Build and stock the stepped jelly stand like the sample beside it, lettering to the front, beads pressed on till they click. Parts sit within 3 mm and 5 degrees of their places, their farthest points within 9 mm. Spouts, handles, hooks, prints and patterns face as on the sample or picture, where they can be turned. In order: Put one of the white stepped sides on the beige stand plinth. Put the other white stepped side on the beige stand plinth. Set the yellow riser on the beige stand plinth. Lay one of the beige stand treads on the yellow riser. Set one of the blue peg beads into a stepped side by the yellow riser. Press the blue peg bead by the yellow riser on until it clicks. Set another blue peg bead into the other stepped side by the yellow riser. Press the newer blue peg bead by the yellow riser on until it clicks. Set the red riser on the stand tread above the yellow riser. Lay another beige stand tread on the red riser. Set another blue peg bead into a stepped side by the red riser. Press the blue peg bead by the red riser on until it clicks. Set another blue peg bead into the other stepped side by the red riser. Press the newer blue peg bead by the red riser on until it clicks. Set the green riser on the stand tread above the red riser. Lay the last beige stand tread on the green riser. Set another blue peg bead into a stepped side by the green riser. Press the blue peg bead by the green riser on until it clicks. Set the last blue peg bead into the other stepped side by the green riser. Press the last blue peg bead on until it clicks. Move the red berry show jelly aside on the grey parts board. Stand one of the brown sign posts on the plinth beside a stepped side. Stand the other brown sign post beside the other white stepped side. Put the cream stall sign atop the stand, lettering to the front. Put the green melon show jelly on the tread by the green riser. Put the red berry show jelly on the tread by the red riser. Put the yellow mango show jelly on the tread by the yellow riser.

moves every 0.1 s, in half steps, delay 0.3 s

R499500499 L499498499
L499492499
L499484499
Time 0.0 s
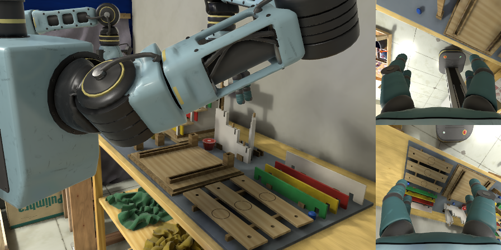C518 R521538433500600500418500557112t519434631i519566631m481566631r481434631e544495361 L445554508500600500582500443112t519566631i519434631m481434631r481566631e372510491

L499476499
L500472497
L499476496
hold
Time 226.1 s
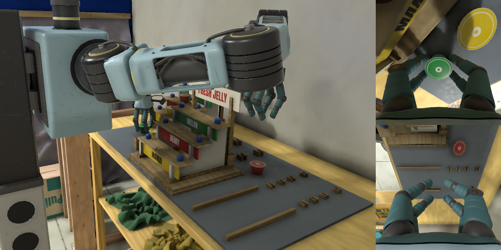C518 R554556459500600500584500554020t519482631i519518631m481519631r481482631e530513387 L462607575500600500479500402036t518525631i519473631m481473631r481527631e391524579

Lt501500500i500506500m500505500r500495500
Lt500499500i500502500m500501500r500499500
Lt500496498i500507497m500506498r500495498
L498496499t500494498i500508497m500507497r500493497
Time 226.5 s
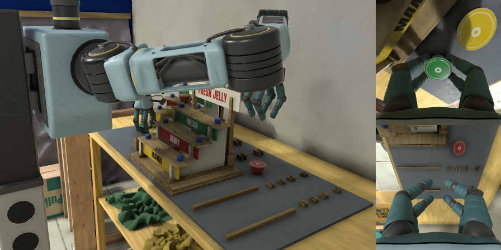C518 R554556459500600500584500554020t519482631i519518631m481519631r481482631e530513387 L462607575500600500478500402026t518521631i519478632m481477631r481522631e391524579

L498484499i500506498m500506498r500494498
L499466497500498500500t500496499
L502436496500494500500
L504408491500488500500
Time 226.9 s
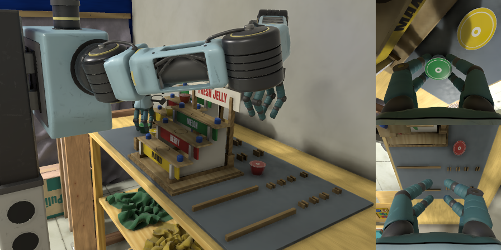C518 R554556459500600500584500554020t519482631i519518631m481519631r481482631e530513387 L462607575500600500478500402024t519520631i519480631m481479631r481521631e391524579

L510386482500484500500
L519376471500478500500t500496499i500507498m500506499r500494499
L530376456499476502500t500495499m500507498r500493498
L540384441499472502500i500508497r500492498
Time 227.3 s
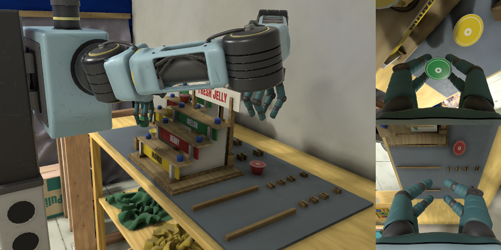C518 R554556459500600500584500554020t519482631i519518631m481519631r481482631e530513387 L463596574500600500483500402024t519520631i519480631m481479631r481521631e388522578

L553400423499472502500
L564418412500470500500e583444499
L571438400500468500500m500507498
L575452395500466500500
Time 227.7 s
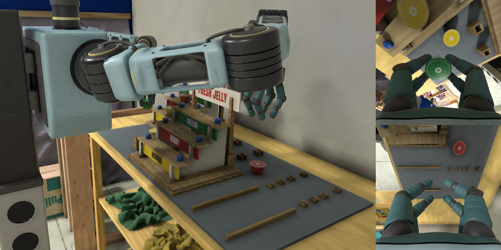C518 R554556459500600500584500554020t519482631i519518631m481519631r481482631e530513387 L468575567500600500497500400024t519520631i519480631m481479631r481521631e394516579

L578462390498466499500
L578466390498468499500
R498498499 L579468388498468499500e614460458
L579470388498468499500e612460448
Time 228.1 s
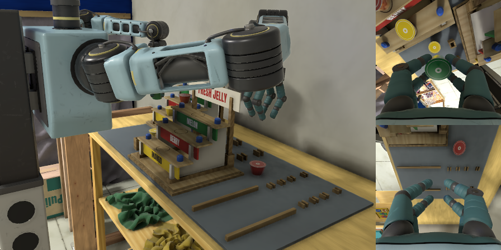C518 R554556459500600500584500554020t519482631i519518631m481519631r481482631e530513387 L480565551499600501516501401023t519520631i519480631m481479631r481521631e411507577

L579470388499468497500e609464438
L579472388499470497500e604472431
L580480389499474497500e602480424
L577490392499476497500e596488419
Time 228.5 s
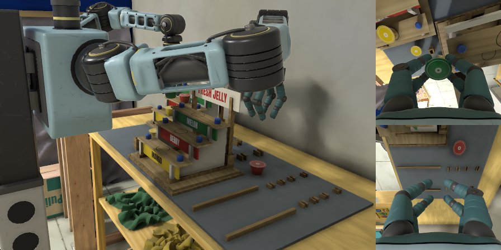C518 R554556459500600500584500554020t519482631i519518631m481519631r481482631e530513387 L494559532499600500534501406023t519520631i519481631m481479631r481521631e431500569

L567512405499480497500
L555530423499484497500
L534542451499490497500
L517542477499494497500
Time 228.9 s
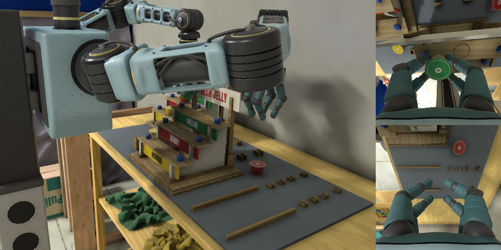C518 R554556459500600500584500554020t519482631i519518631m481519631r481482631e530513387 L508556513499600501548501412023t519520631i519481631m481479631r481521631e447497555

L505530493
Li501506499m501506499r501494499
Lt499497499i501505499m501505499r501495499
Li501505499m501505499r501495499
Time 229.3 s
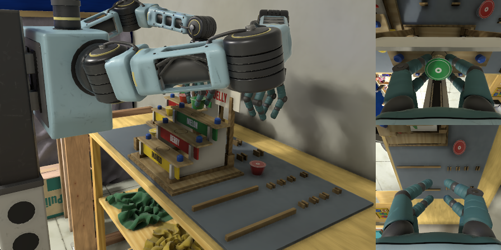C518 R554556458500600500584500554020t519482631i519518631m481519631r481482631e530513387 L514563505499600501554501416023t519520631i519481631m481479631r481521631e453500551

Li501505499m501505499r501495499
Li501505499m501505499r501495499
hold
hold
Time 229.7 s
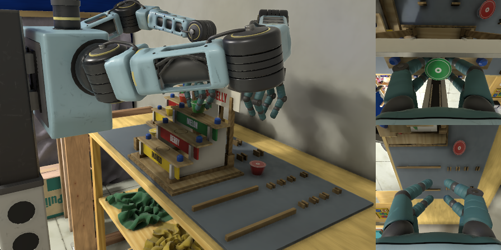C518 R554556459500600500584500554020t519482631i519518631m481519631r481482631e530513387 L514564505500600500554500416024t518520631i519480631m481479631r481521631e453500551

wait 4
L495504502499500502500
L495510502
L495514502
L497512501
L497508501
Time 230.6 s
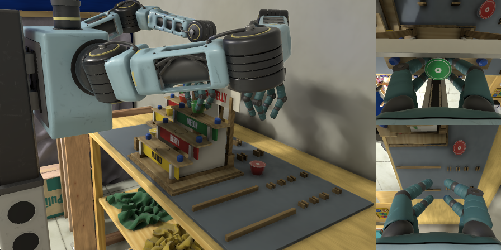C518 R554556459500600500584500554020t519482631i519518631m481519631r481482631e530513387 L514565505499600500554500416024t518520631i519480631m481478631r481521631e453501551

hold
hold
R499510508500504500500t500493500i500507500m500507500r500493500 Lt500498500i501504499m501504499r501496499
R502526520500510500500t500481500i500519500m500519500r500481500 L497498501t500499500i500501500m500501500r500499500
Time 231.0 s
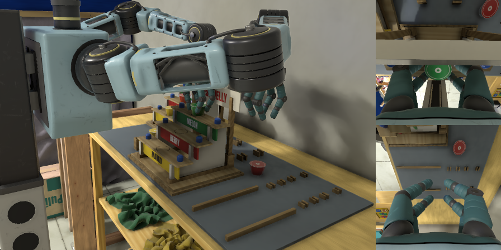C518 R554556459500600500584500554020t519482631i519518631m481519631r481482631e530513387 L514566505499600500554500416024t518520631i519480631m481478631r481521631e453501551

R507554540500524500500t500481500i500519500r500481500 Lt500501500i500499500m500499500r500501500
R510576557500540500500m500514500r500485500 Lt500503500i500497500m500497500r500503500
R515596572501554498500 Lt500505500i500495500m500495500r500505500
R516606579501562498500 Lt500515500i500484500m500485500r500515500
R515614581501558498500 L496498498t500513500i500487500m500488500
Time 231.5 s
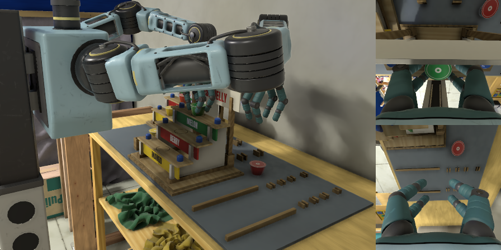C518 R555562463499600500589501546052t519465631i519533631m481533631r481467631e532515392 L514566505499600500554500416026t518521631i519479631m481477631r481522631e453501551

R516614579503550499500e515538582 L496496498t500509500r500510500
R514612574e509538580 L496486498m500497500r500504500
R514604565503516497500 L495476502
R508586547 L493462506
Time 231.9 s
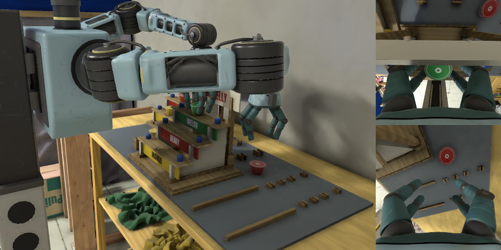C518 R558580476499600499599501514059t519462631i519537631m481537631r481462631e535521405 L514566505499600500554500416051t518534631i519467632m481466631r481534631e453501551

R503562528 L486454513
R499534513 L469456532
L449466552
R497502501 L431478575
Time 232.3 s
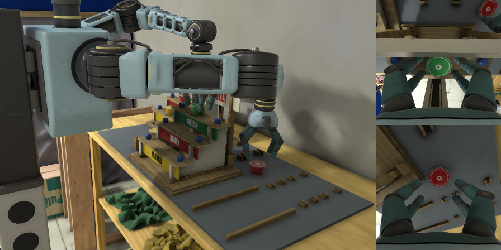C518 R561597486499600500600501504059t519462631i519538631m481538631r481462631e536527416 L514562506499600500554500416054t518535631i519465631m481464631r481536631e452499551

L418486589
L412494597
L411496597e394510563
L416500590e396512553
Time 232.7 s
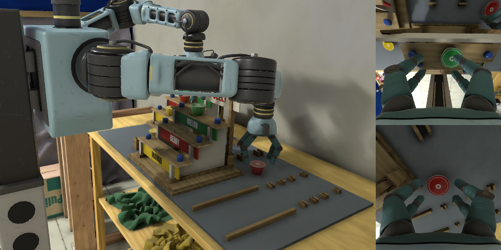C518 R561601487500600501600500504059t519462631i519538631m481538631r481462631e536528416 L505556515500600500554500416054t518535631i519465631m481464631r481536631e441497561

L424500581
L440500564
L459500545
L476500525
